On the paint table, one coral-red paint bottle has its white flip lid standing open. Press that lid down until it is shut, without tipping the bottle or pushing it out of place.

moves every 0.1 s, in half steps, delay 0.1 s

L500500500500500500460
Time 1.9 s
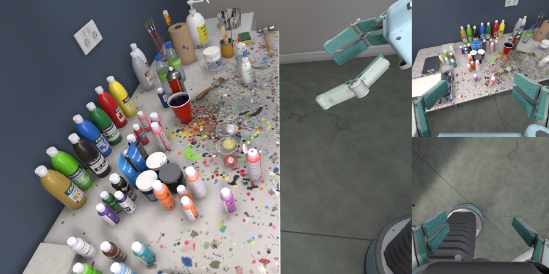C545 R656628439500600500584500555120e688590391 L536555333431565530543503590120e560530259

L492512505500500500460
L479532511499500498460e495540510
L463554517498502497460
L452570522498502497460e498564508
L450580523501504497460e505576511
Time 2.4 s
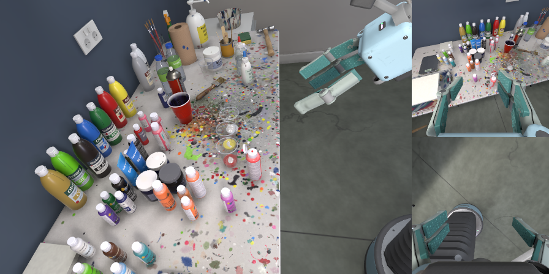C545 R656628439500600500583500555120e688590391 L530563335432567530543504590065e560535260

L449586521502504499460
L448590519503504501462
L450588518503504501500
L450588516503506501500
L449588514504506502500
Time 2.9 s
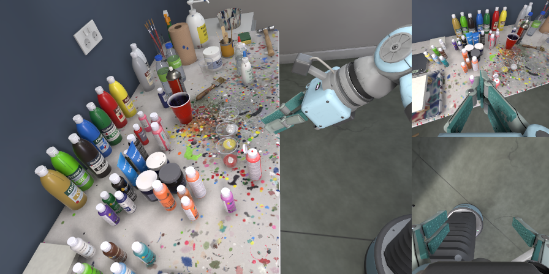C545 R656628439500600500583500555120e688590391 L514588341434567534547502588000e564562264

L451590513505504504500
L451592513505504504500
L457586511503504505500
L462580511502504503500
L469564508502502503500
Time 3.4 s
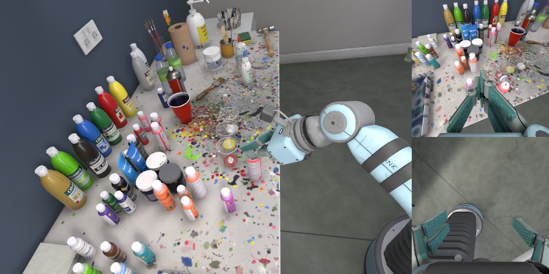C545 R656628439500600500583500555120e688590391 L502611345435565538551500586000e572579272

L477548505
L488528503
L496512501501500502500
hold
hold
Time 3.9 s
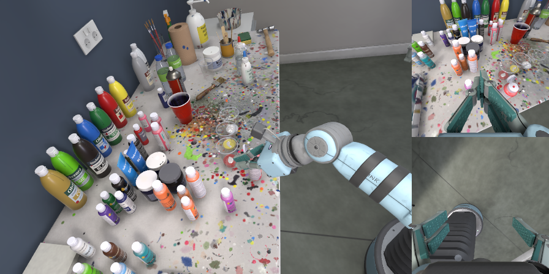C545 R656628439500600500583500555120e688590391 L498619345434564539551500586000e574583276

L499500503
L493504522
L483510544
L477516560
L477518567
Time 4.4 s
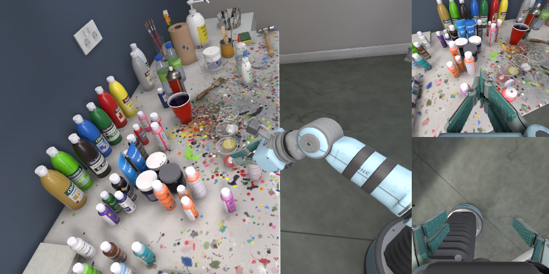C545 R656628438500600500583500555120e688590391 L496620351434564539551500586000e575585282

L483518566
L488518558
L495516544
L500512533
L506508524
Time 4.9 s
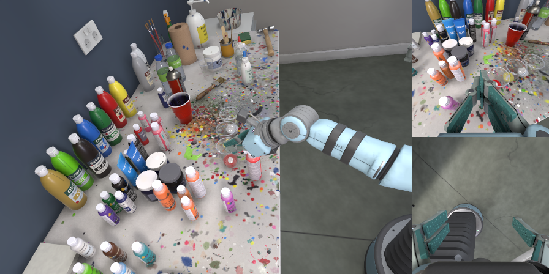C545 R656628439500600500583500555120e688590391 L492625367434564539551500586000e576586304

L513506516
L515500505
L519496500
L519494497
L519492497
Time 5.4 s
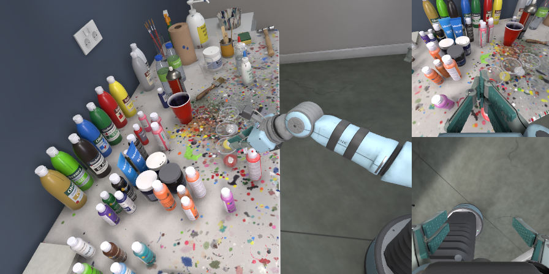C545 R656628439500600500583500555120e688590391 L496625368434564539551500586000e577588305

L519494497
L519496497
L519500497
L521502499
L521504499
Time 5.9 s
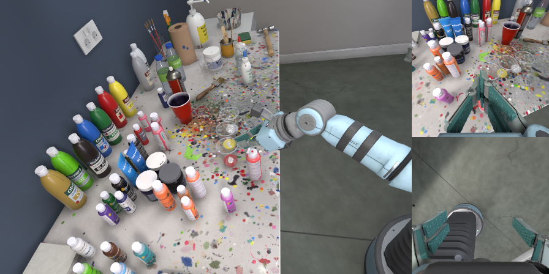C545 R656628439500600500583500555120e688590391 L501624368434564539551500586000e580591301

L521504499
L518506498
L518510498
L512514500
L507518500
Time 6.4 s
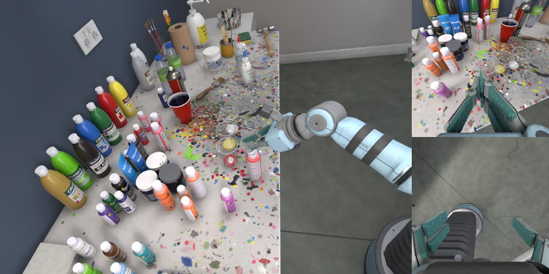C545 R656628439500600500583500555120e688590391 L506626367434564539551500586000e583593299

L502522499
L500522500
L497528502
L494532502
hold
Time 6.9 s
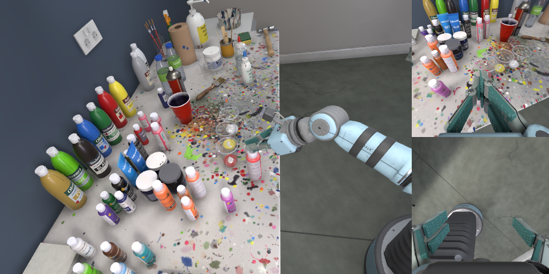C545 R657628438499600500583500555120e688590391 L507628367433562540551500586000e584594299

hold
hold
L497512499
L502496499498500497540
L503476498498500497540
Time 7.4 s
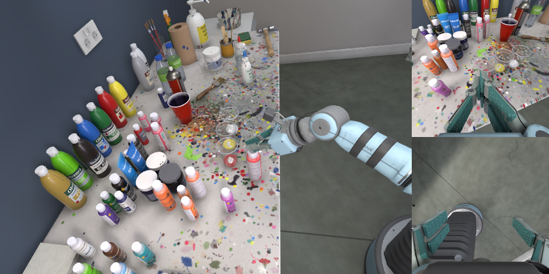C545 R657628439500600500584500555120e688590391 L507628367433563540551500586000e584594298

L508456495499500498540
L523444487500500500540
L533442481501500502540
L538446478500500500540
L537452476500500500540
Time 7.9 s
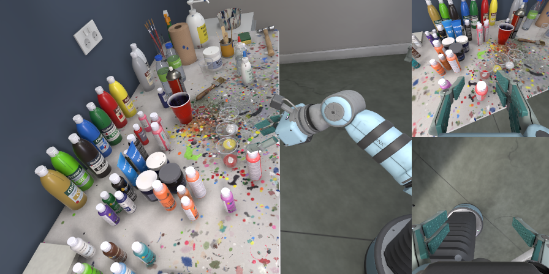C545 R657628438500600500583500555120e688590391 L512616364433563539551500586073e583593294

L532462479500500500537
L530468483
L523476487
L517482489
L508492495499500498500
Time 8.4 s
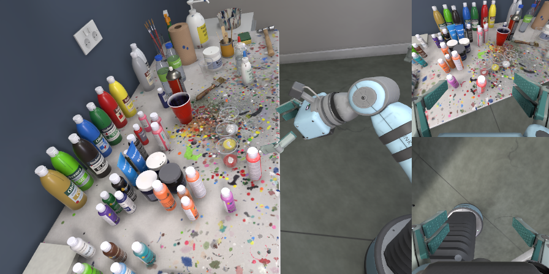C545 R656628439500600500583500555120e688590391 L520607359433563540551500586120e583592285

hold
hold
hold
hold
hold
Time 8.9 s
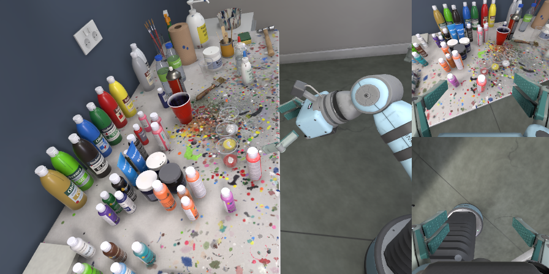C545 R656628439500600500583500555120e688590391 L521607359434564539551500586120e582592285

hold
hold
hold
hold
hold
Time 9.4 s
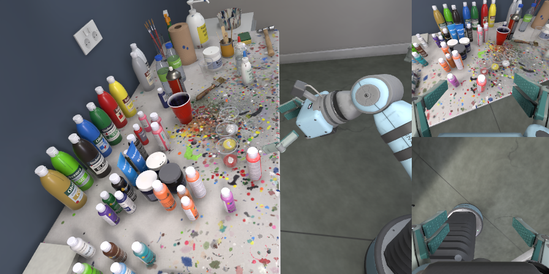C545 R656628439500600500583500555120e688590391 L521607359434564539551500586120e582592285

done
